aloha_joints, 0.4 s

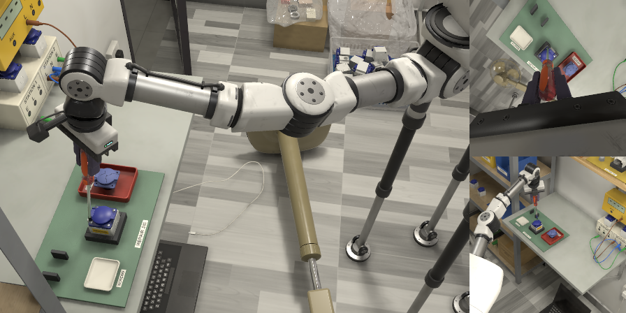R joints -18 99 73 35 -79 -97 130, 966 2 259, 18 -2 -98, 53 -84 11, 22. Torso joints 678. Base. Camera 883 662 1066, -18 -59 -79, -96 29 0
[-0.310, 1.731, 1.270, 0.614, -1.380, -1.700, 2.274, 0.20, 0.678, 0.000, 0.000, 0.000]

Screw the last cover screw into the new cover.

[-0.293, 1.734, 1.262, 0.583, -1.369, -1.706, 1.389, 0.00, 0.678, 0.000, 0.000, 0.000]
